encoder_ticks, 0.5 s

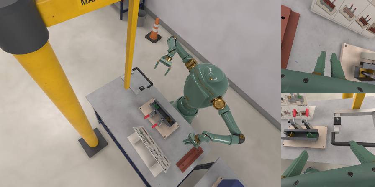R joints 138 73 -91 126 -103 88 1, 451 -252 348, 57 34 -74, 51 -86 0, 106. L joints 58 89 -46 119 102 -71 -110, 487 400 145, 52 -16 -84, 22 -93 31, 14. Torso joints 281. Base. Camera 1128 437 1566, -29 -39 -88, -91 41 12
3623,2884,1013,3478,874,3053,2059,106,2711,3057,1526,3407,3209,1236,795,14,281,0,0,2048

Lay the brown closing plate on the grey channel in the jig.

3623,2883,1013,3478,874,3053,2059,106,2633,3179,1443,3355,3005,1428,657,14,281,0,0,2048
